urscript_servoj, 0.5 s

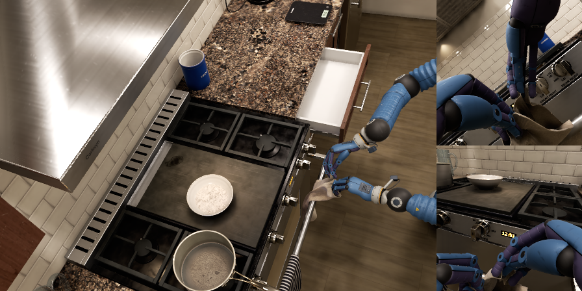R joints 43 24 -35 98 5 -73 93, 904 -153 909, 52 41 -74, 71 -70 11, 0, tips 9 46 141, 22 36 139, 5 54 147, -11 42 138. L joints 73 25 -87 79 32 -6 48, 904 -110 875, 36 -54 -76, -55 54 -64, 0, tips 8 -36 143, 16 -45 143, 5 -50 145, -11 -42 138. Torso joints 367. Camera 1418 564 2310, -9 -61 -79, -92 36 -17
servoj([0.7431, 0.4163, -0.6033, 1.7065, 0.0794, -1.2756, 1.6203]) # right
rq_move(255) # right
set_thumb([0.009, 0.046, 0.141]) # right
set_index([0.022, 0.036, 0.139]) # right
set_middle([0.005, 0.054, 0.147]) # right
set_ring([-0.011, 0.042, 0.138]) # right
servoj([1.2824, 0.4383, -1.5210, 1.3873, 0.5635, -0.1118, 0.8453]) # left
rq_move(255) # left
set_thumb([0.008, -0.036, 0.143]) # left
set_index([0.016, -0.045, 0.143]) # left
set_middle([0.005, -0.050, 0.145]) # left
set_ring([-0.011, -0.042, 0.138]) # left
set_torso([0.367])

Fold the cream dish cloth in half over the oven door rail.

servoj([0.6938, 0.4170, -0.6306, 1.6746, -0.0550, -1.1759, 1.6425]) # right
set_thumb([0.017, 0.071, 0.136]) # right
set_index([0.019, 0.030, 0.135]) # right
set_middle([0.005, 0.034, 0.138]) # right
servoj([1.1178, 0.3852, -1.3649, 1.3006, 0.4580, -0.0215, 0.7636]) # left
set_thumb([0.017, -0.066, 0.138]) # left
set_index([0.018, -0.028, 0.134]) # left
set_middle([0.005, -0.036, 0.138]) # left
set_ring([-0.011, -0.043, 0.138]) # left
